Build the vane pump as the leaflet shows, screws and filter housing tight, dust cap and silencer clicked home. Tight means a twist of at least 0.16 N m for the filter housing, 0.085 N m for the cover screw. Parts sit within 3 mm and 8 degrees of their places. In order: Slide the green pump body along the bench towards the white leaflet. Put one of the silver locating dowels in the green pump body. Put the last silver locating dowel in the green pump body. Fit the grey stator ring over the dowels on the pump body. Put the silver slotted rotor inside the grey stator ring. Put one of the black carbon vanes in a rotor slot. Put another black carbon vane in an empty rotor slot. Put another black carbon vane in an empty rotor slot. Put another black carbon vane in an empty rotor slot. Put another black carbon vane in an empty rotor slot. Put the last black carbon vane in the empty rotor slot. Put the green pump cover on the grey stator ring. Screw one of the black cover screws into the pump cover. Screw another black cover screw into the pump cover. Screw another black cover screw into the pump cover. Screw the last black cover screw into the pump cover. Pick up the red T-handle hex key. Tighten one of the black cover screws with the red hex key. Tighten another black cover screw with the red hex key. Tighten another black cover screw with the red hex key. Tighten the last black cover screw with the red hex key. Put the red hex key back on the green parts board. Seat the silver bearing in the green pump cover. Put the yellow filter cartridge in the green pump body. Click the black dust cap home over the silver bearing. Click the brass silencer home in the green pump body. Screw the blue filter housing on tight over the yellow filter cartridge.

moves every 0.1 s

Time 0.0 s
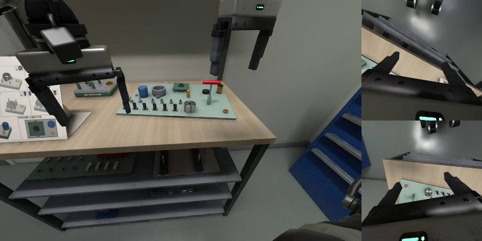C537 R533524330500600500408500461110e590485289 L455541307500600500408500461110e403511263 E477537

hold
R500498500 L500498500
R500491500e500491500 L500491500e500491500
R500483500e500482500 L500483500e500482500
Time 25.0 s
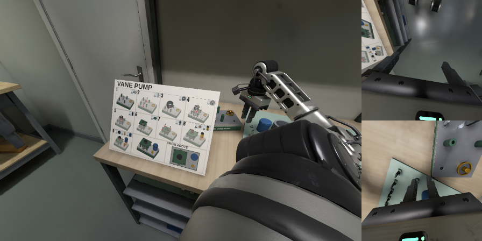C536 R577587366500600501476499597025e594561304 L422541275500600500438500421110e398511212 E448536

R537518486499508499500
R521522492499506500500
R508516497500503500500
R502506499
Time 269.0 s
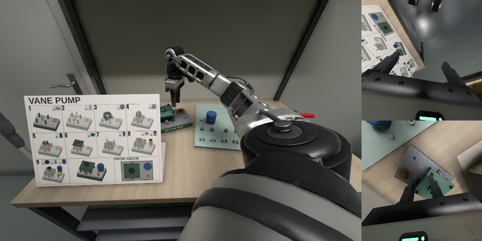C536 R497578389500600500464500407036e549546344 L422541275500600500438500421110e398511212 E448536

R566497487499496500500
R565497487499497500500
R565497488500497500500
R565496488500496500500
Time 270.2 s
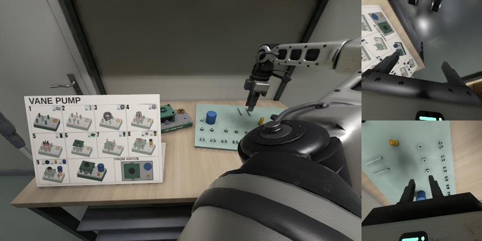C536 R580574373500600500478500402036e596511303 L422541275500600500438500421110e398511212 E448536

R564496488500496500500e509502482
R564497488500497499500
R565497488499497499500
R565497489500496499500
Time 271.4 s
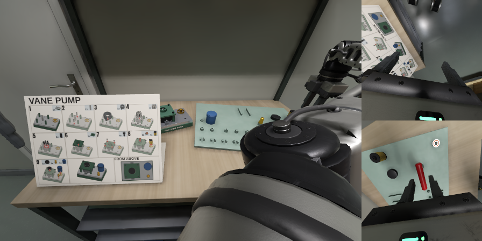C536 R632572363500600500487500401036e599516299 L422541275500600500438500421110e398511212 E448536

hold
hold
R500513501
R500527501e504514500
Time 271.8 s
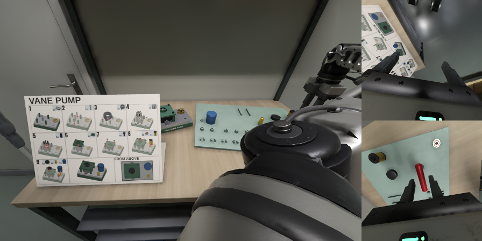C536 R632576363500600500487500401036e599517299 L422541275500600500438500421110e398511212 E448536

R500537501e504517500
R500538500e503516499
R500534500e502515501
R499527500
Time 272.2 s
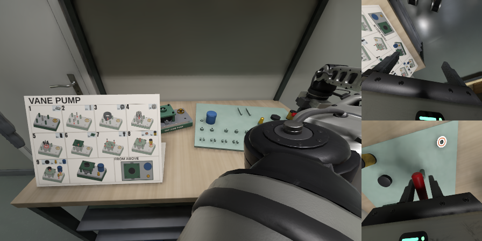C536 R632591363500600500487500401036e600524299 L422541275500600500438500421110e398511212 E448536

R500516500
hold
hold
R500499500500500500464
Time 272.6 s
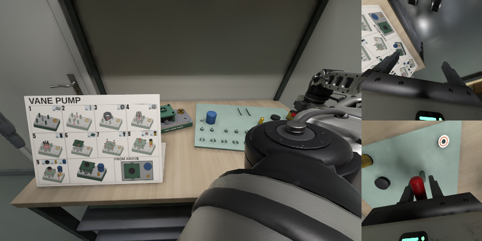C536 R632593363500600500487500401036e600526300 L422541275500600500438500421110e398511212 E448536

hold
hold
hold
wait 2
R500481500
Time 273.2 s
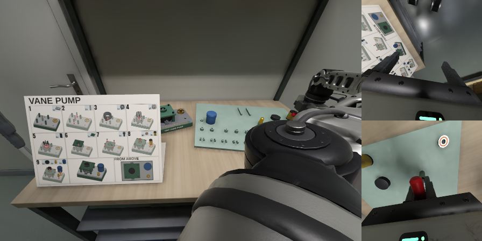C536 R632593363500600500487500401017e600526299 L422541275500600500438500421110e398511212 E448536

R500462500
R500453499
R496456500500496500500
R477468502500478500500e500486491
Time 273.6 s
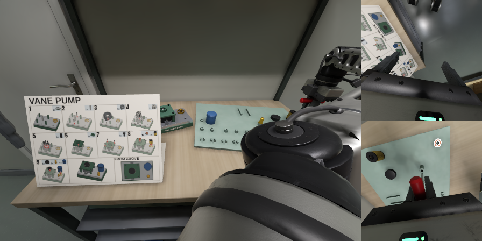C536 R631574363500600500493500400017e599518299 L422541275500600500438500421110e398511212 E448536

R456481503500458500500e503490484
R444490504500448500500e503493486
R440495504499446500500e501495492
R439499504499445501500e501501498
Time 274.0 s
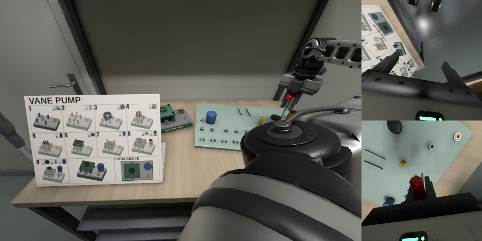C536 R607570365501600500563499422017e600514293 L422541275500600500438500421110e398511212 E448536

R439500504499445501500
R439500504500445501500
R439500504500445501500
R440500504499445501500e496508517
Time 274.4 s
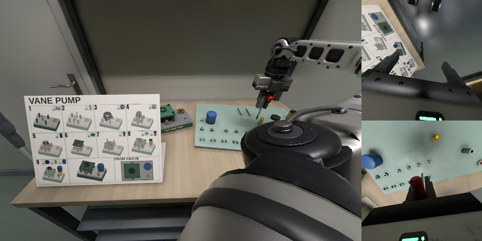C536 R582570367501600500600499493017e600515296 L422541275500600500438500421110e398511212 E448536

R440500505499445500500e494511523
R440500505500446500500e491510526
R440500504500446501500e488511529
R440499503499446501500e485513532
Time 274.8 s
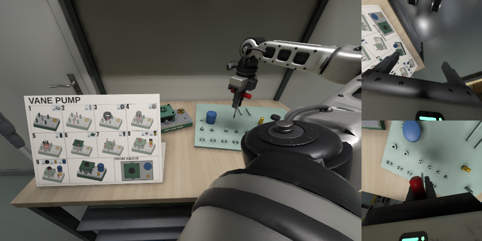C536 R556570369501600500574500567017e596519307 L422541275500600500438500421110e398511212 E448536

R439499504500445501500e481514535
R440500505500445500500e476518538
R440500504500446500500
R440500504499446500500
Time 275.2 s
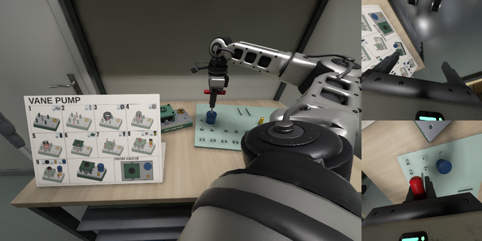C536 R530569371501600500503500600017e586526323 L422541275500600500438500421110e398511212 E448536

R440500504499446500500
R440500504500445501500
R440500504500445501500
R440499504500446500500
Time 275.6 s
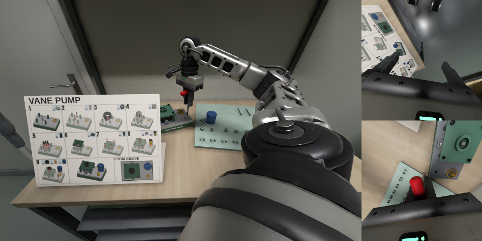C536 R505569372501600499430501571017e567537338 L422541275500600500438500421110e398511212 E448536

R440499504500446500500e445513522
R440500504500445501500e447499517
R441500504500446501500e451490512
R449499503500453501500e456488508
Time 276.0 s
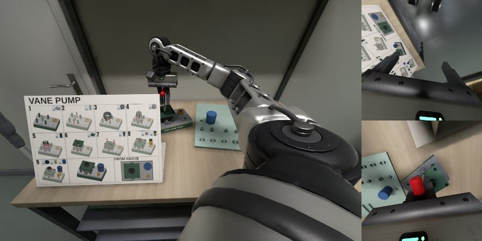C536 R480569374501600499400501501017e544538346 L422541275500600500438500421110e398511212 E448536

R460499503501463501500
R478500502501479501500
R493501501
R500500500500499500500
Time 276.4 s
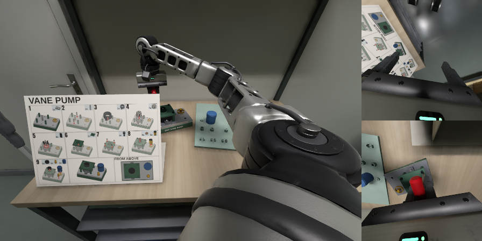C536 R472569375500600500403500475017e534536347 L422541275500600500438500421110e398511212 E448536

hold
hold
R501502501501500498500
R502503501502500496500e497495501
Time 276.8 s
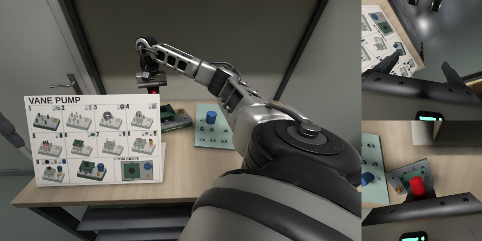C536 R472570375503600501403503475017e534536347 L422541275500600500438500421110e398511212 E448536

R502503500
R501502500
R500503500
R500502500
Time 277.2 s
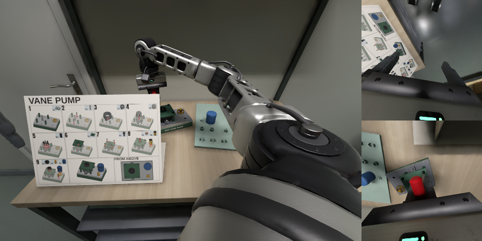C536 R472571375504600502403504475017e534536347 L422541275500600500438500421110e398511212 E448536

R500502500
R500502500
R500502500
hold
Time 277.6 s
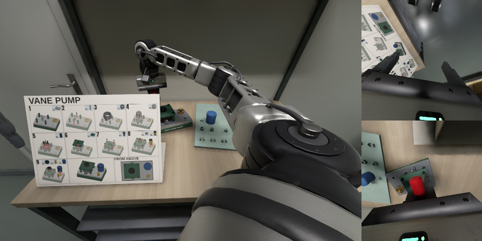C536 R472572375504600501403505475017e534536347 L422541275500600500438500421110e398511212 E448536

hold
R500500500
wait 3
R499500499500525500500
R498500499500549500500
R498500499500559500500e496497501
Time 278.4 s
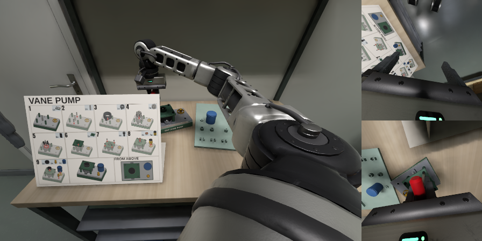C536 R472572375505600500401505509017e533536347 L422541275500600500438500421110e398511212 E448536

R498500499500560500500
R497500500500561500500
R497500500500561500500
R497500501501560500500
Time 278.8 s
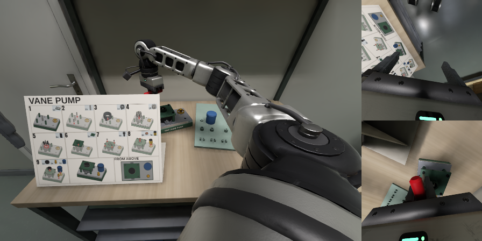C536 R471572374503600496444506583017e532536347 L422541275500600500438500421110e398511212 E448536

R498500501501560500500
R498500502501561501500
R499500502501557500500
R499500501501536500500
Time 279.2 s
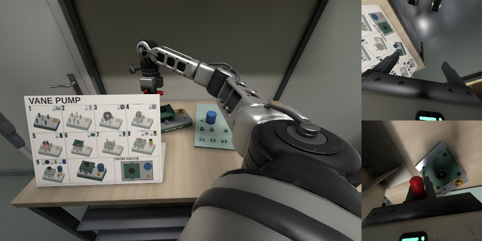C536 R470572375499600495527505596017e533537347 L422541275500600500438500421110e398511212 E448536

hold
R500500500500502500500
hold
hold
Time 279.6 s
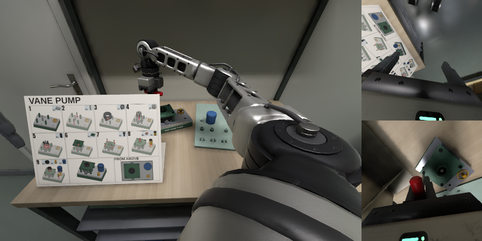C536 R470572375499600496538505592017e533537347 L422541275500600500438500421110e398511212 E448536

R500500501500524500500
R500500502500545500500
R500500502500535500500
hold
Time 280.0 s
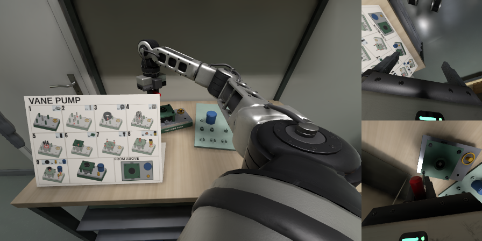C536 R470572375497600496572505569017e534538347 L422541275500600500438500421110e398511212 E448536

hold
hold
R500500501500524500500
R500500502500545500500
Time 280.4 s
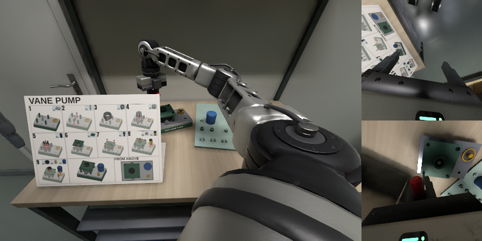C536 R470572376497600497581505558017e534538347 L422541275500600500438500421110e398511212 E448536

R500500502500535500500
hold
R500500500
R500500500501501500500
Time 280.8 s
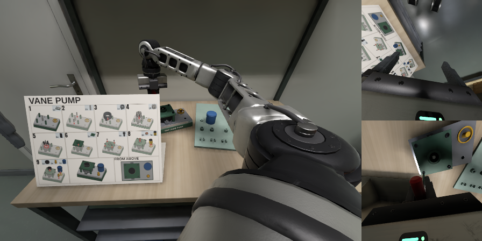C536 R470572376496600498595505531017e535538347 L422541275500600500438500421110e398511212 E448536

hold
R500500500500500500500
hold
hold
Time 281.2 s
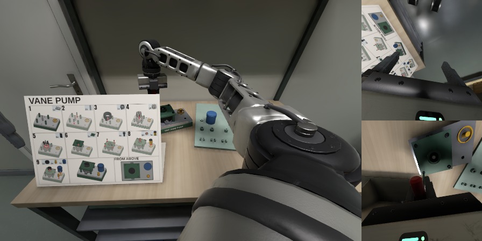C536 R470572376496600498595505530017e535538347 L422541275500600500438500421110e398511212 E448536

R500500501500524500500
R501500502500545500500
R501500501500535500500
R500500500500514500500
